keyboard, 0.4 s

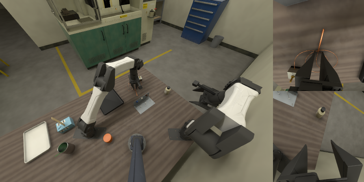R 347 476 325, -14 86 48, 39 -40 83, 75. L -12 620 500, -1 100 3, -97 0 -25, 20. Camera 638, 0 80 61, 100 0 0

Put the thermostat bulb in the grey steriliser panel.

L> f4
